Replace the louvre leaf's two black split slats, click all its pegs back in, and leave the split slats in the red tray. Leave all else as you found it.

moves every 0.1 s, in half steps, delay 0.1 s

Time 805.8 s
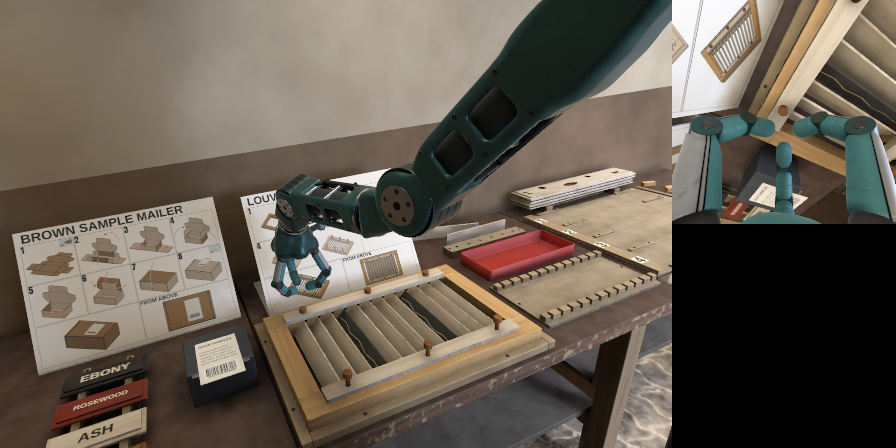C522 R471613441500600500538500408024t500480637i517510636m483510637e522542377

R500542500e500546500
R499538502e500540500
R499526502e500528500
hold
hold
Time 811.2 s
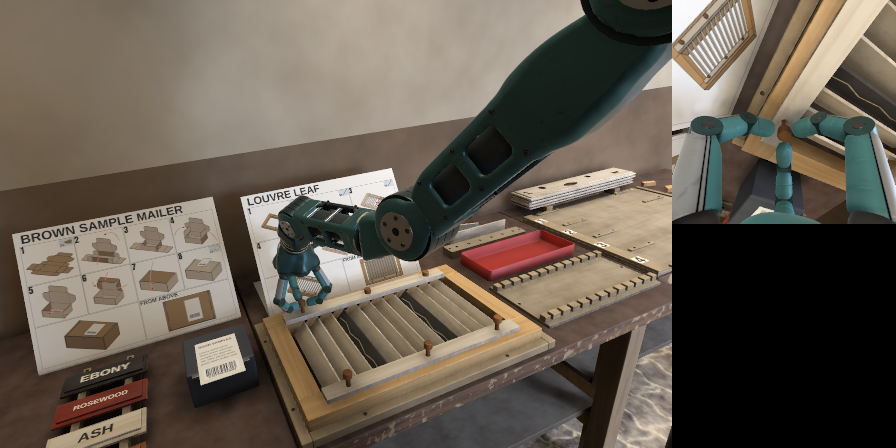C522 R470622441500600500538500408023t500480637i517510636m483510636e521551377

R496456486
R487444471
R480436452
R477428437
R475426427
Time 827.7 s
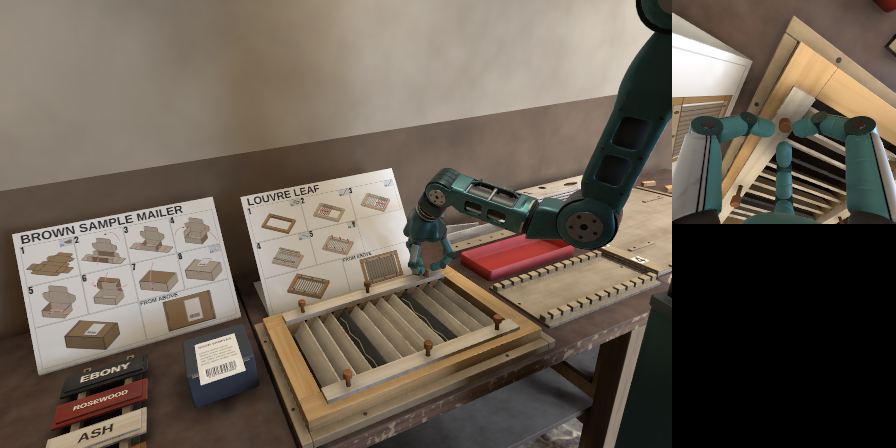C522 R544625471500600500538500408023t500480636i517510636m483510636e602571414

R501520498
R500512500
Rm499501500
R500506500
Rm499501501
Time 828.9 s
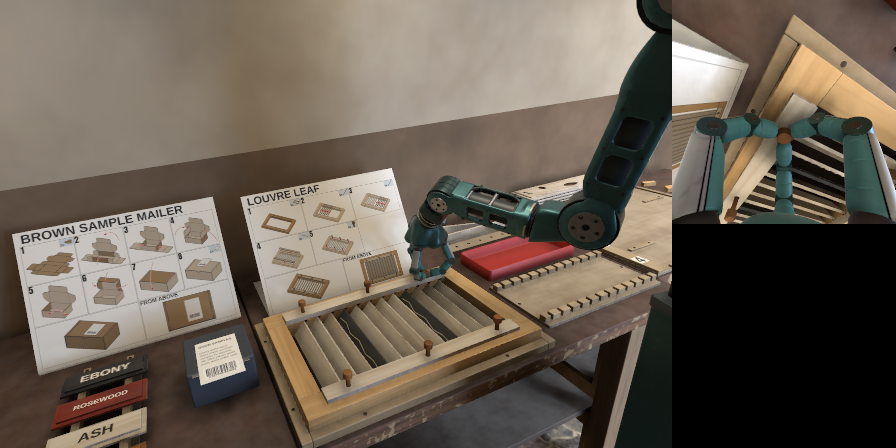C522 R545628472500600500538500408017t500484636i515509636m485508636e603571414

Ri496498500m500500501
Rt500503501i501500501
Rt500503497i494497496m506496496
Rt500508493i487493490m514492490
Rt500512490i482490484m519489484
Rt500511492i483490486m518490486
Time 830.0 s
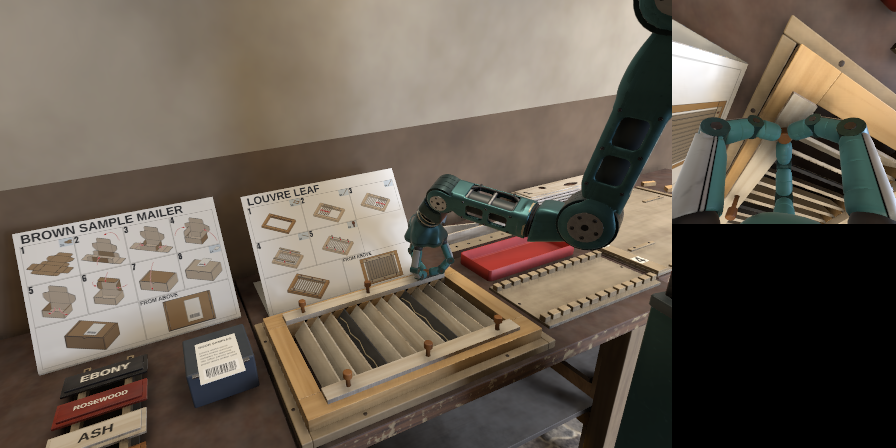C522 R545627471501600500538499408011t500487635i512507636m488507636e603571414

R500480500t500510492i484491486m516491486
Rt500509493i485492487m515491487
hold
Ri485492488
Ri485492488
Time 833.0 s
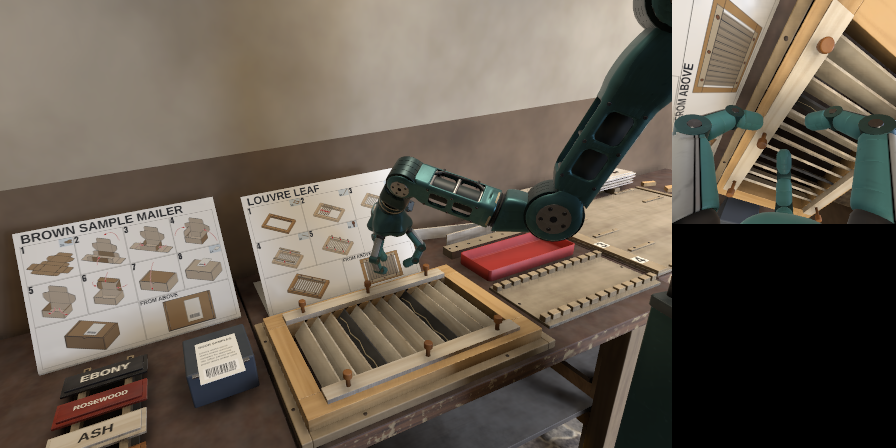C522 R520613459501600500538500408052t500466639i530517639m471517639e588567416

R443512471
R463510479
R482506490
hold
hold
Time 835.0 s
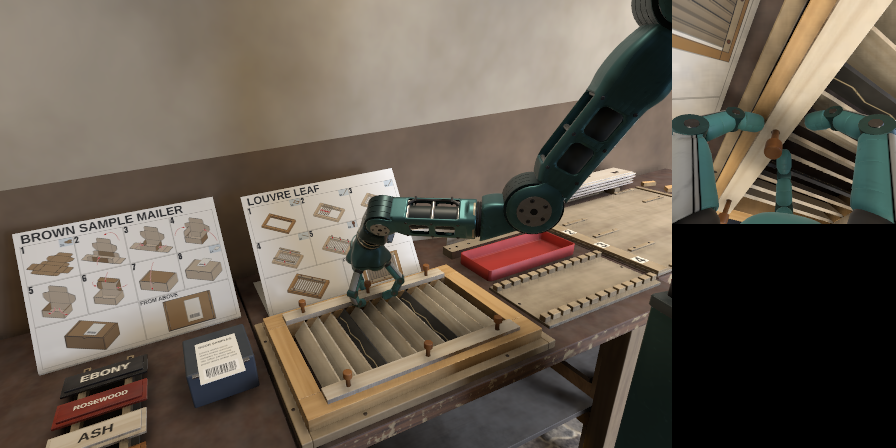C522 R509629454500600501538501408051t500467637i530517639m471517639e578562416

Rt500498503
hold
Rt500497503
Rt500502500i497498498m502499498
Rt500500501i495497498m504498498
Rm504498498
Rt500499501i497498499m503498499
hold
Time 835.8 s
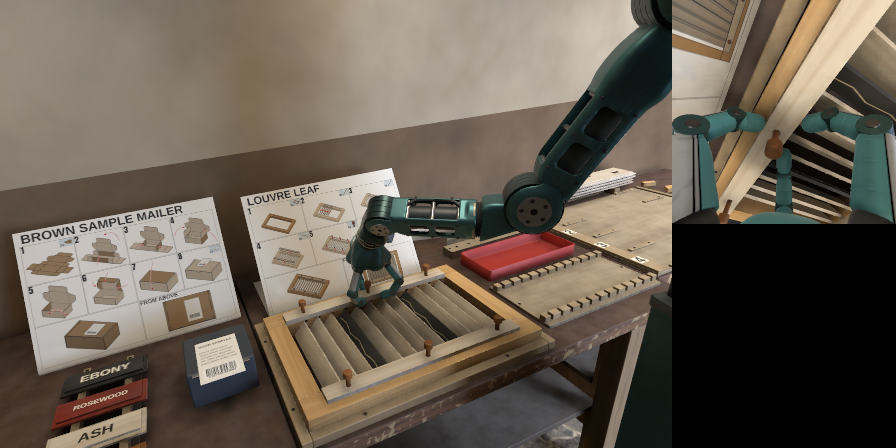C522 R509629454500600501538501408045t500468637i526515637m474515637e578563416

Rt500503500i496498498m504498498
Rt500507497i492495495m509495495
Rt500510495i488493493m512493493
Rt500509496i489494494m510494494
Rt500511495i490494495m510494495
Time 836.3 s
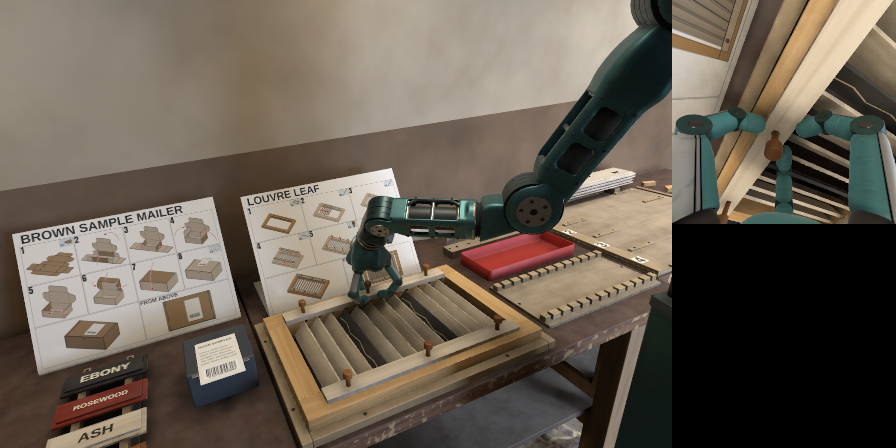C522 R509630454500600500538501408035t500469636i520511634m480511634e578563416

Rt500512496m509495496
Rm508495496
Rt500512495
hold
R500500500498502499500
R500498500496502499500
R501492498494500498500i492494495m507494495
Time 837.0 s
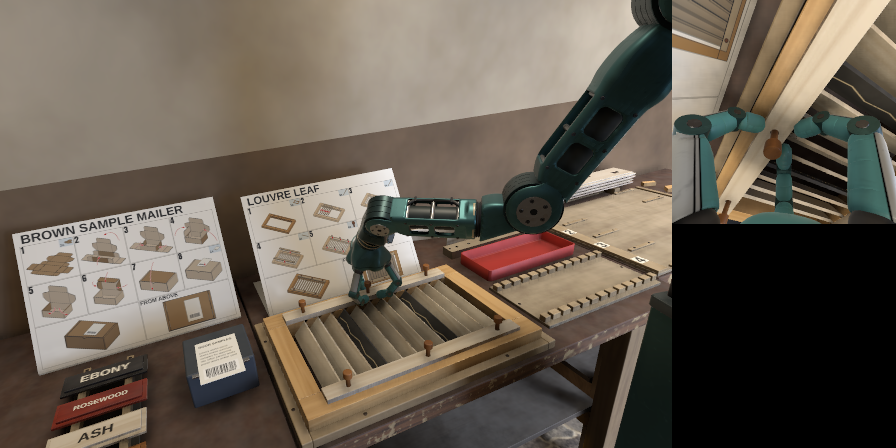C522 R509630454500600500538500407033t500468636i518511634m482511634e578562416

R501484498493498496500
R500478500494500498500
R500476500
R500476500
R500476500
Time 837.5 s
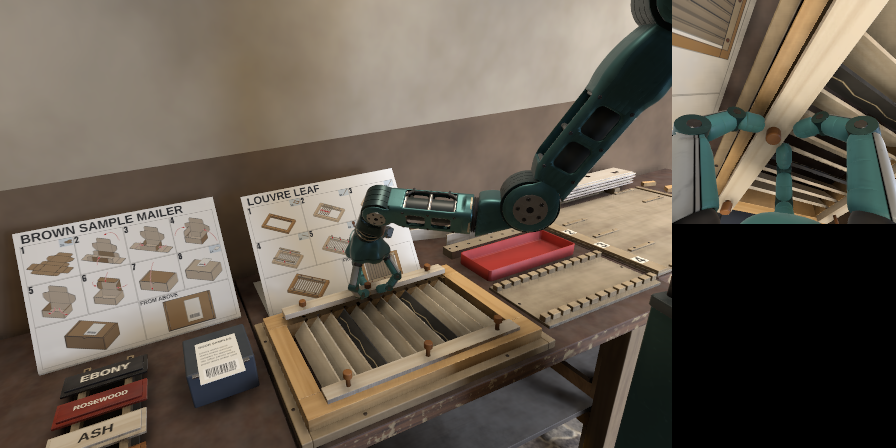C522 R509625453502600495538495408032t500468637i518510635m482510634e577562417

R500480500
R500486500
R500492500498500499500
hold
hold
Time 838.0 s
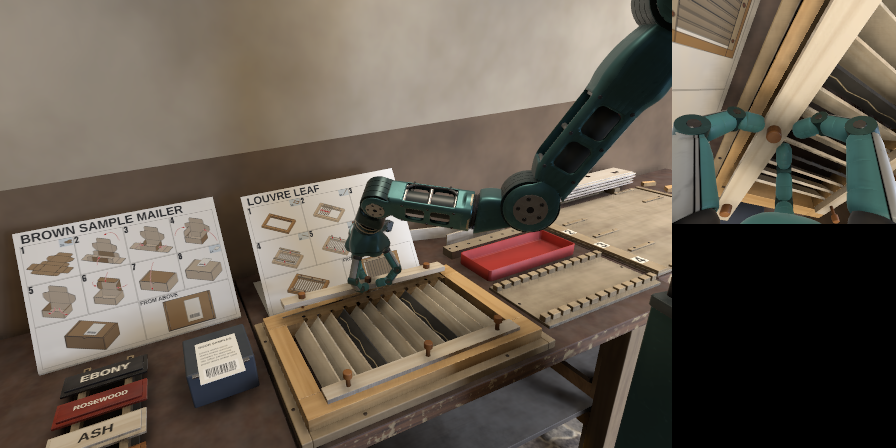C522 R509622453502600495538494408032t500468637i517510635m483510634e577562417

hold
hold
R498500506501500498500
R494500513503500497500
R491500524502500494500
R490502525502500494500
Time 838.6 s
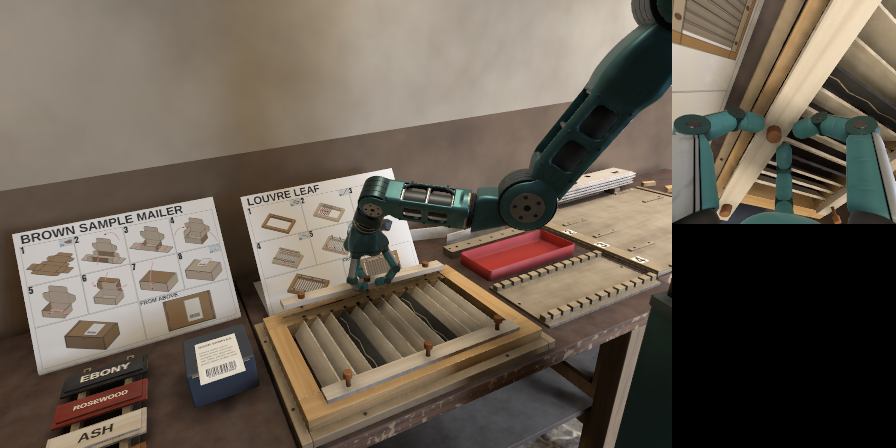C522 R509622454503600495538495408032t500468637i517510635m483510634e576561418

R492510519501500496500
R497518510
R499524504
R500524500
R500520500
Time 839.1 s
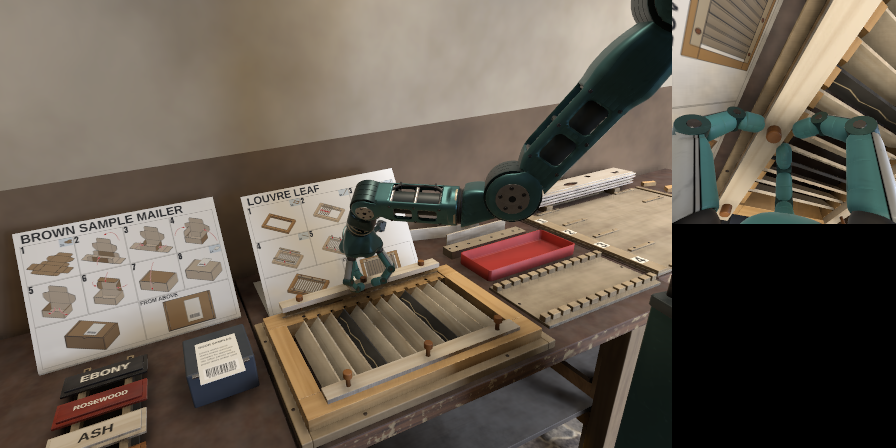C522 R507625459507600496538494408032t500468637i517510635m483510634e571558421

R500514500
hold
hold
hold
hold
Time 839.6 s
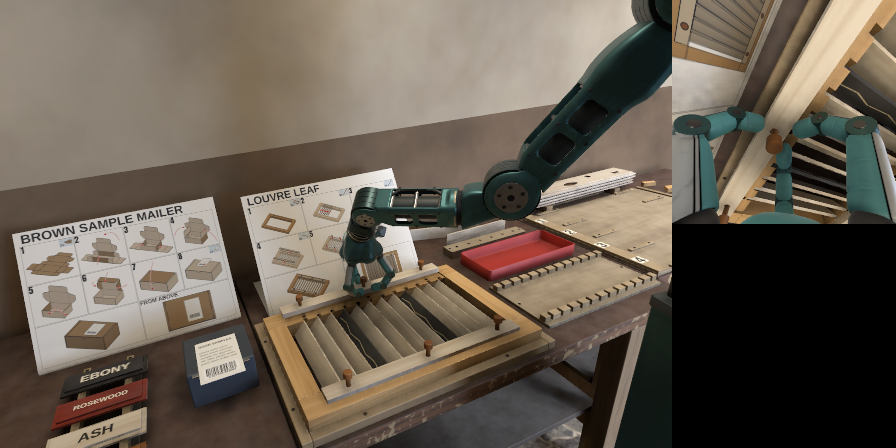C522 R507628459506600496538494408032t500468637i517510634m483510634e571558421

hold
Rt500510496i494497496m506497496
Rt500503499i498499499m502499499
Rt500499501i501500500m499500500
Ri501501500m499501500
Rt500499503i502501500m498501500
R500502500t500498504i503502500m497502500
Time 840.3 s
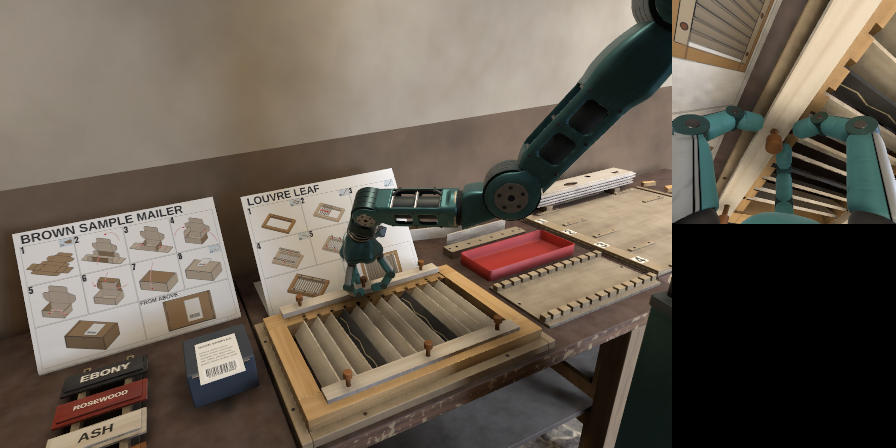C522 R507628459506600496538494407034t500466638i518510635m482510634e571558421

Rt500494508i506504500m493504500
Rt500495506i510506504m490506504
hold
Rt500502498m495503504
Rt500504495
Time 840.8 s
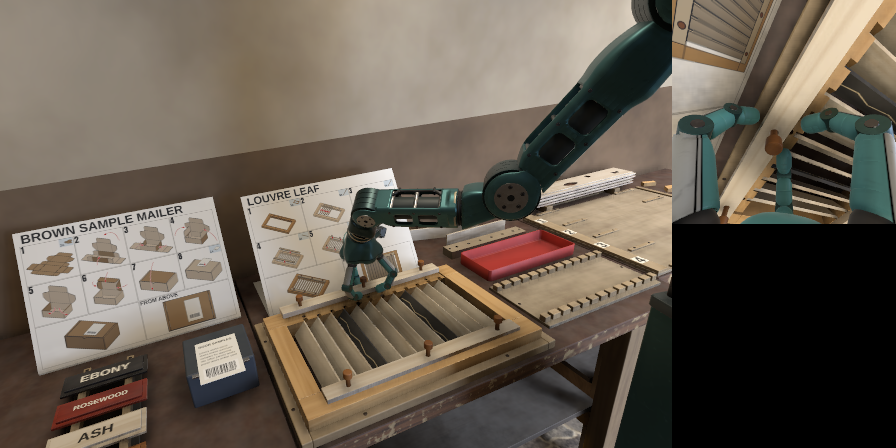C522 R507629459506600496538494408052t500460646i527516638m473516637e571558421

Rt500504495i501501501
R500498500t500503496
R500490500
R500478500
R500460500
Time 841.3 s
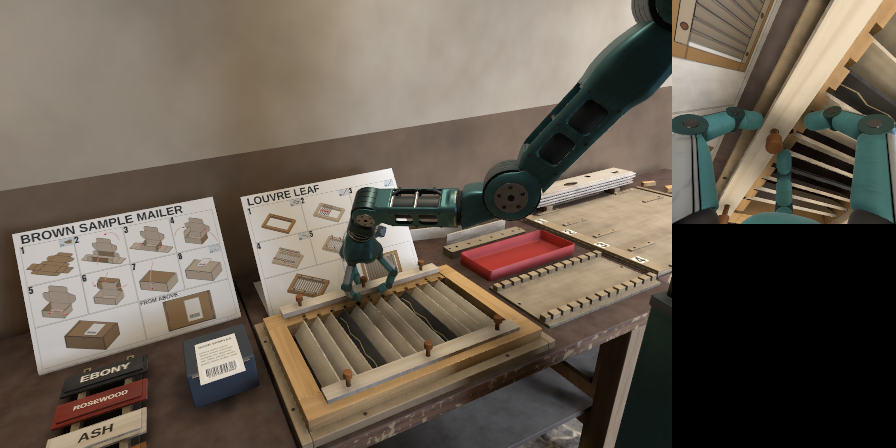C522 R507628459506600496538494407052t500465640i529517639m471517639e571558421

R503446497
R508442481
R515448460
R527462434500500500500
R536474413
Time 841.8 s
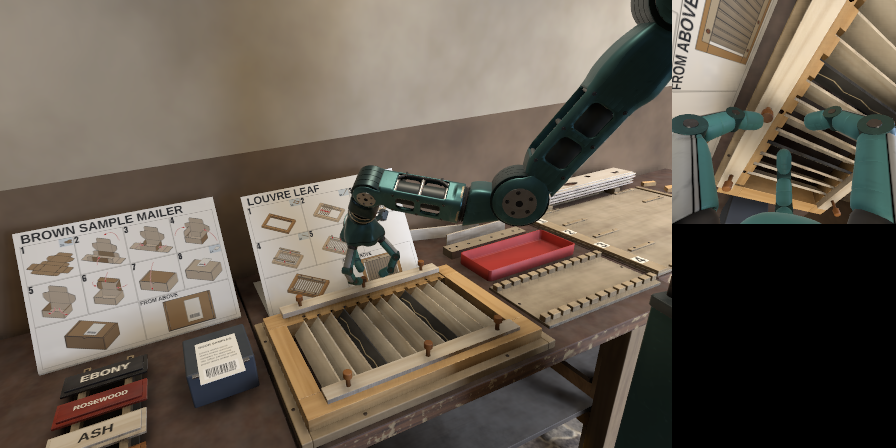C522 R509615455506600496538495407052t500466640i529517639m471517639e574560418

R543486398499500502500
R545494392
R545500392497500500500
R544502391497500500500
R543504392499500502500
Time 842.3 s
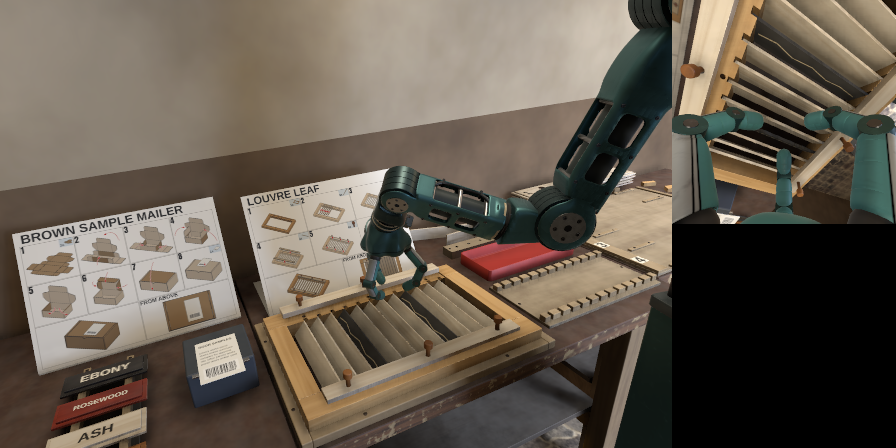C522 R519611430504600497538495408052t500466640i529517639m471517639e587567407

R544506394499500502500
R543512398
R540516408497500500500
R530518429
R520514454497500500500
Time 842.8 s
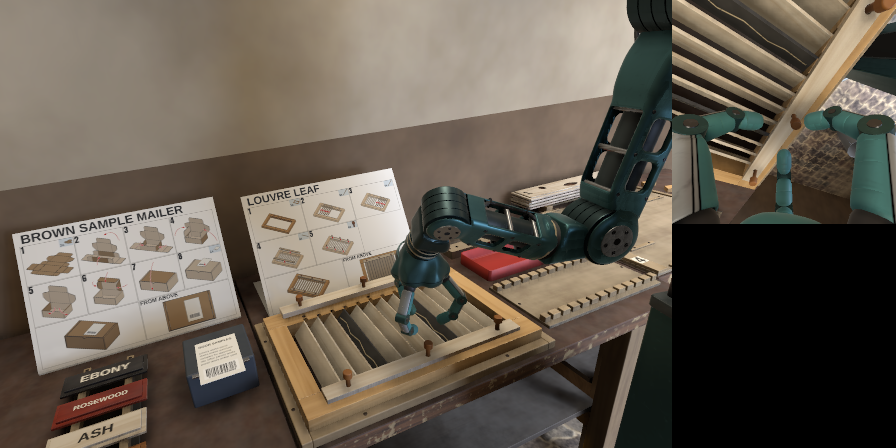C522 R530613403502600496538495408052t500466640i529517639m471517639e598571401

R508508478
hold
R500500500
R500500500500500500500
hold
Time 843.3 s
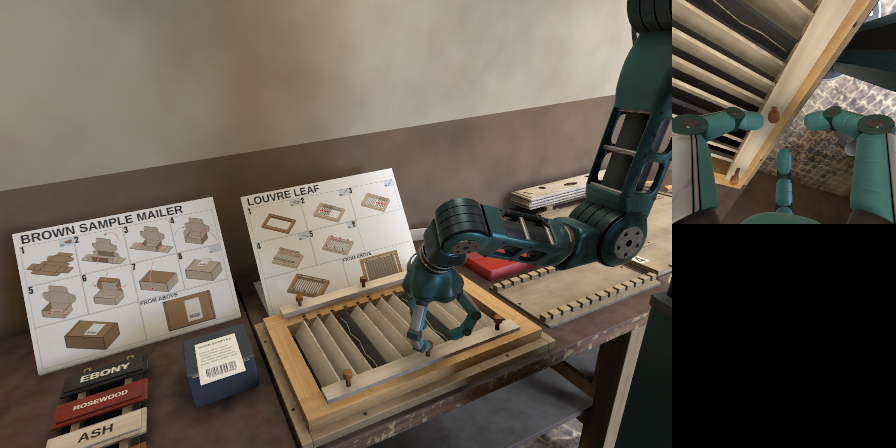C522 R532615397502600495538495408052t500466640i529517639m471517639e600571400

R500500500
hold
hold
R500510500
R500522500
R498538499
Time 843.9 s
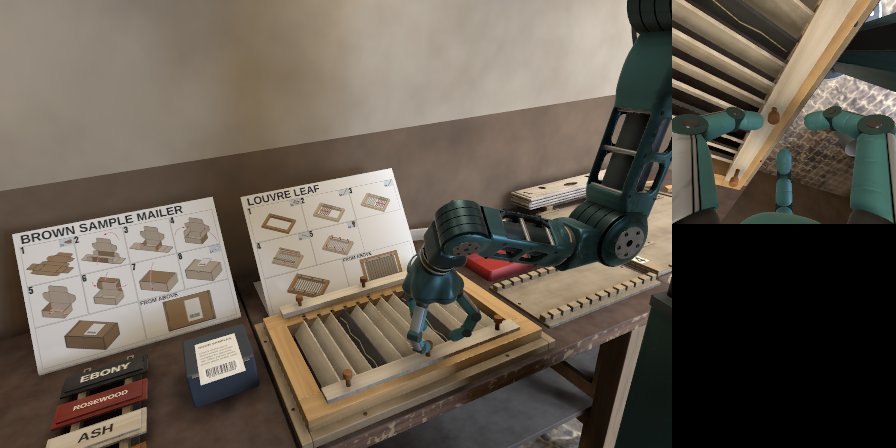C522 R533617397502600495538495408052t500466640i529517639m471517639e601571400

R498546499
R498546499
R498538499
R500528500
R500518500
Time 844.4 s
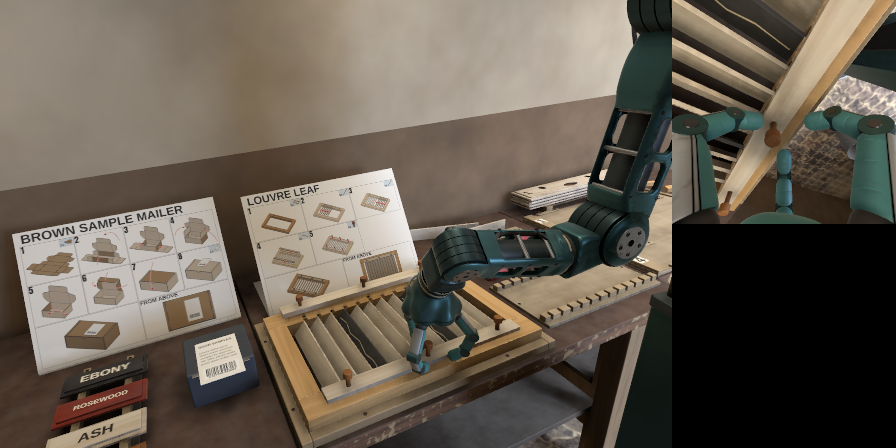C522 R532627397502600495538495408052t500466639i529517639m471517639e601571400

R500514500
R500510500
hold
Rt500501499
hold
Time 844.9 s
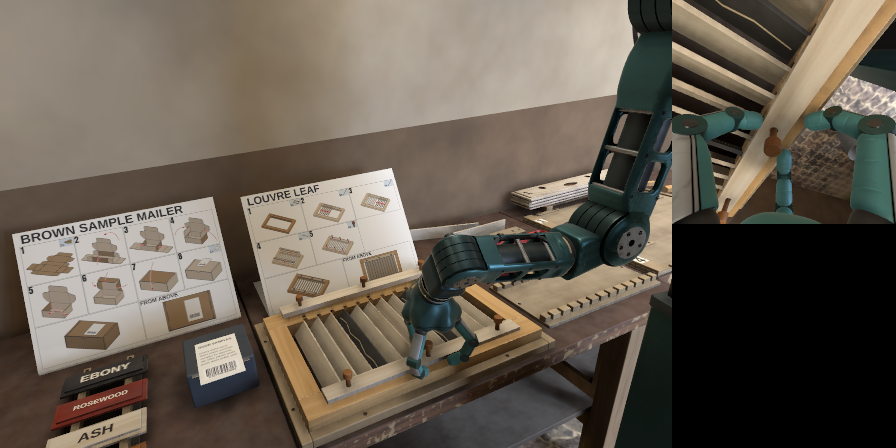C522 R532629397502600495538495408052t500465639i529517639m471517639e601571400

hold
Rt500501500i496498498m504498498
hold
R500502500i496498498m504498498
Ri496498499m504498499
Rt500502499i498499499m502499499
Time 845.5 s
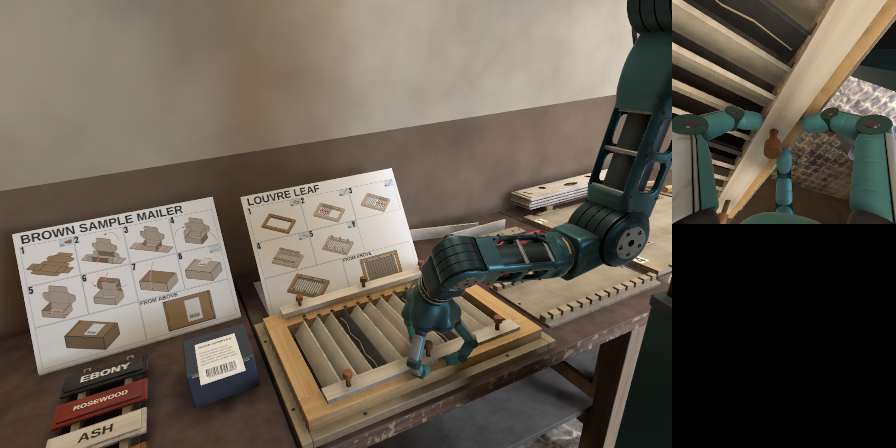C522 R532629397502600495538495408047t500465639i526515637m474515637e601571400

Rt500506498i495497497m505497497
Rt500510496i491495495m509495495
Rt500512495i489494493m511494493
Ri492495496m508496496
Rt500512493i492495496m509495496
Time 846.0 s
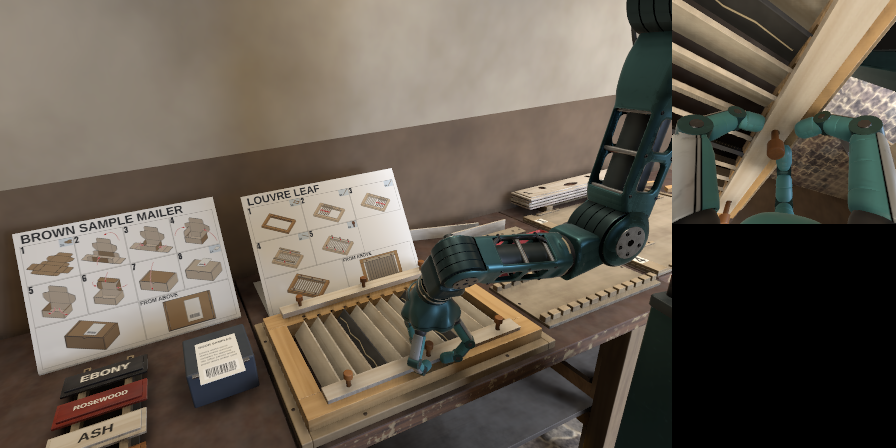C522 R532629397502600495538495408034t500468638i519511633m481511633e601571400

hold
hold
hold
hold
hold
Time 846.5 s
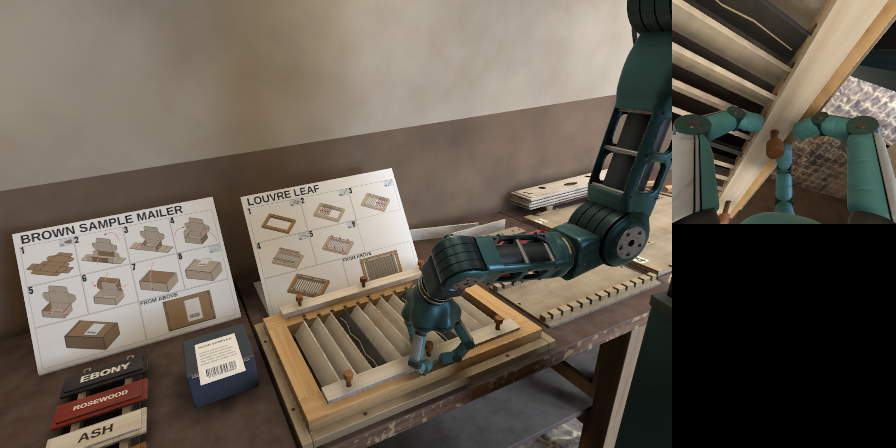C522 R532629397502600495538495408032t500468637i517510633m483510634e601571400

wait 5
R501496498
R501492498
R501484498
R500480500
R500476500
R500474500
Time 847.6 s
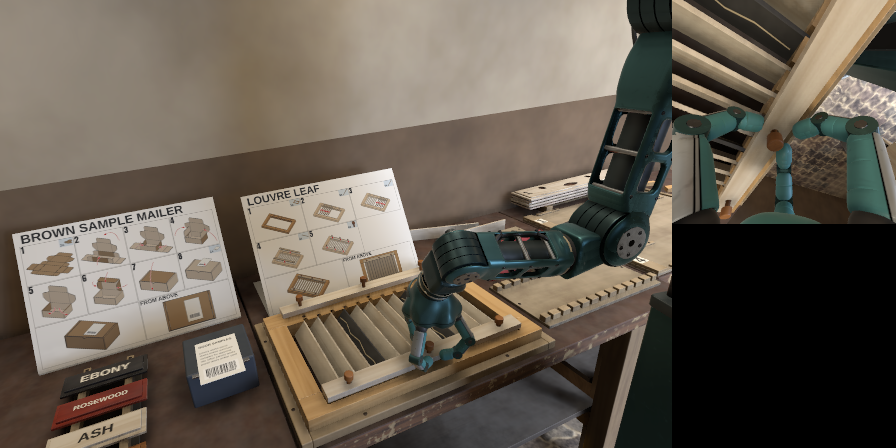C522 R532627397502600495538495408031t500468637i517510633m483510634e602571400

R500476500
R500482500
hold
R500496500
hold
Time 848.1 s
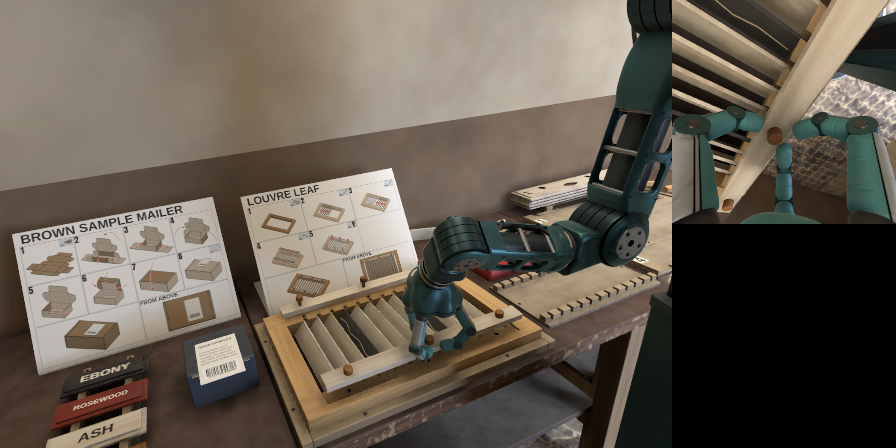C522 R532622397502600495538495408031t500468637i517510633m483510634e601571400

hold
hold
R502500494
R506500487
R509502479
R509504476
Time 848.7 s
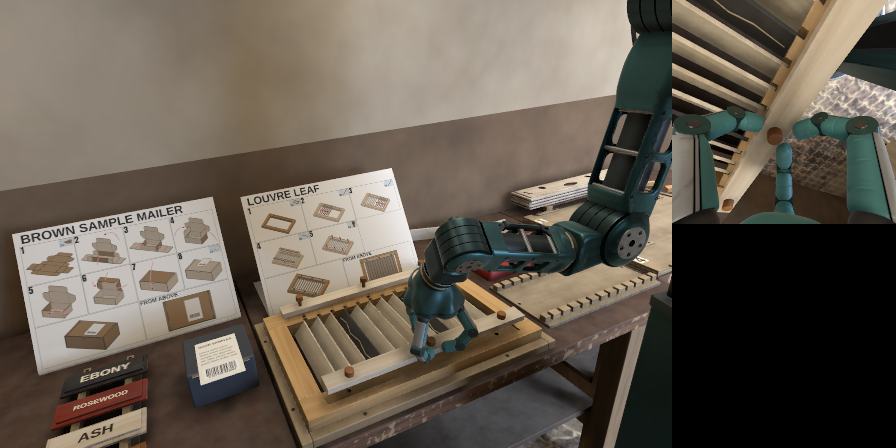C522 R533622395502600495538495408031t500468637i517510633m483510634e601571400

R507512482
R505520491
R503524497
R501524498499500502500
R500518500
